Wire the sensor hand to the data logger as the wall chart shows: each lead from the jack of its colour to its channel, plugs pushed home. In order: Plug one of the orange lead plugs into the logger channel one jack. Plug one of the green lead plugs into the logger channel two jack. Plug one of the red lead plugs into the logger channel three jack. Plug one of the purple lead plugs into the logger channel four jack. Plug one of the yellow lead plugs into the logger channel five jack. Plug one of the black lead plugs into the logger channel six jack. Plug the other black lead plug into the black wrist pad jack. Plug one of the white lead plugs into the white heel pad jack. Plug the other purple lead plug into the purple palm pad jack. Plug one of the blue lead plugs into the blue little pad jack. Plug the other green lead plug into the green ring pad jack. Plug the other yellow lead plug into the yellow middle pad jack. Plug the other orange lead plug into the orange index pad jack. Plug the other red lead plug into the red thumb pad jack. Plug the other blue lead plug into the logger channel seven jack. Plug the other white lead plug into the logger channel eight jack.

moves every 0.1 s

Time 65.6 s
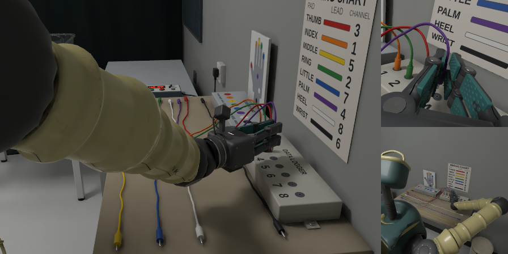C522 R543579431580500560560500420010e466511301

hold
hold
hold
R502506499
R504511497
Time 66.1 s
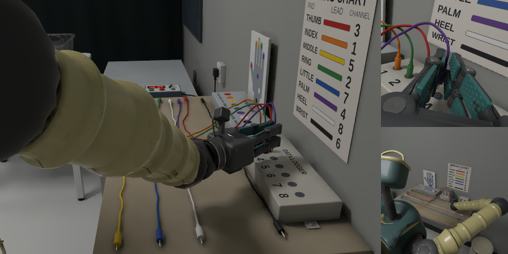C522 R544581431580500560560500420010e466513301

R503510498
R501507499
R499506500e502503504
R500507500
